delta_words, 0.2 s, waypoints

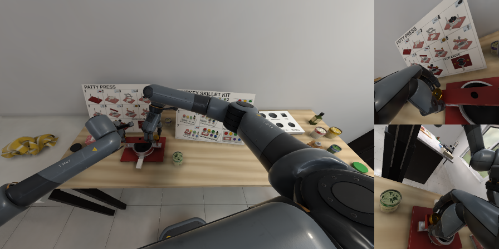R -160 518 381, 0 100 0, -49 0 -87, 33, tips 17 22 124, 26 71 125, 6 72 125, -13 40 66. L -329 517 381, 2 100 1, 50 0 -86, 33, tips 17 -22 124, 26 -72 125, 6 -72 124, -13 -40 66. Base. Camera 645, 0 74 67, 100 0 0

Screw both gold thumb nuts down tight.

R near 1 tipaway 0 close 11t500506500i499493500m500495500r500500500 L up 1 close 10t500494500i500505500m500505500r500500499 B500500500
